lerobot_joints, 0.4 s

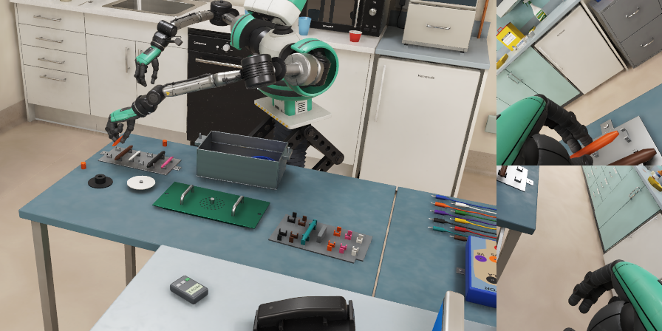R joints 45 97 -38 125 83 -52 20, 449 -330 972, -1 0 -100, 97 26 0, 25, tips 15 27 125, 24 67 126, 6 66 125, -10 40 66, -21 39 60. L joints 111 25 -123 71 111 -23 1, 680 55 925, 14 -10 -99, -77 61 -17, 6, tips 14 -36 124, 24 -57 126, 6 -58 125, -9 -40 58, -21 -40 53. Torso joints 237. Base. Camera 1170 1825 1750, -43 -78 -45, -89 46 6
{"right_j1.pos": 45.1, "right_j2.pos": 97.2, "right_j3.pos": -37.7, "right_j4.pos": 125.0, "right_j5.pos": 83.2, "right_j6.pos": -51.5, "right_j7.pos": 20.0, "right_grip.pos": 26, "right_thumb_x.pos": 15.0, "right_thumb_y.pos": 26.8, "right_thumb_z.pos": 124.6, "right_index_x.pos": 24.0, "right_index_y.pos": 66.8, "right_index_z.pos": 125.8, "right_middle_x.pos": 5.8, "right_middle_y.pos": 66.2, "right_middle_z.pos": 125.1, "right_ring_x.pos": -9.9, "right_ring_y.pos": 39.8, "right_ring_z.pos": 66.0, "right_little_x.pos": -21.2, "right_little_y.pos": 38.9, "right_little_z.pos": 59.5, "left_j1.pos": 111.2, "left_j2.pos": 24.8, "left_j3.pos": -122.9, "left_j4.pos": 70.8, "left_j5.pos": 110.6, "left_j6.pos": -22.7, "left_j7.pos": 0.6, "left_grip.pos": 6, "left_thumb_x.pos": 14.4, "left_thumb_y.pos": -36.2, "left_thumb_z.pos": 124.5, "left_index_x.pos": 23.9, "left_index_y.pos": -56.9, "left_index_z.pos": 125.8, "left_middle_x.pos": 5.9, "left_middle_y.pos": -57.9, "left_middle_z.pos": 124.9, "left_ring_x.pos": -9.4, "left_ring_y.pos": -39.9, "left_ring_z.pos": 58.3, "left_little_x.pos": -21.1, "left_little_y.pos": -40.1, "left_little_z.pos": 53.0, "t1.pos": 237.2, "forward.pos": 0.0, "left.pos": 0.0, "turn_left.pos": 0.0}

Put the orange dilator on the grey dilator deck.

{"right_j1.pos": 45.3, "right_j2.pos": 97.3, "right_j3.pos": -37.5, "right_j4.pos": 125.2, "right_j5.pos": 83.3, "right_j6.pos": -51.7, "right_j7.pos": 20.1, "right_grip.pos": 26, "right_thumb_x.pos": 15.0, "right_thumb_y.pos": 26.4, "right_thumb_z.pos": 124.6, "right_index_x.pos": 24.0, "right_index_y.pos": 67.6, "right_index_z.pos": 125.8, "right_middle_x.pos": 5.8, "right_middle_y.pos": 66.1, "right_middle_z.pos": 125.1, "right_ring_x.pos": -10.0, "right_ring_y.pos": 39.8, "right_ring_z.pos": 66.2, "right_little_x.pos": -20.9, "right_little_y.pos": 38.9, "right_little_z.pos": 59.5, "left_j1.pos": 122.9, "left_j2.pos": 34.4, "left_j3.pos": -134.0, "left_j4.pos": 90.4, "left_j5.pos": 74.5, "left_j6.pos": -24.3, "left_j7.pos": 51.3, "left_grip.pos": 0, "left_thumb_x.pos": 15.8, "left_thumb_y.pos": -47.4, "left_thumb_z.pos": 120.6, "left_index_x.pos": 22.5, "left_index_y.pos": -51.2, "left_index_z.pos": 123.5, "left_middle_x.pos": 6.3, "left_middle_y.pos": -53.6, "left_middle_z.pos": 122.9, "left_ring_x.pos": -10.4, "left_ring_y.pos": -40.9, "left_ring_z.pos": 56.5, "left_little_x.pos": -21.1, "left_little_y.pos": -41.1, "left_little_z.pos": 51.2, "t1.pos": 235.6, "forward.pos": -0.1, "left.pos": 0.0, "turn_left.pos": 0.0}
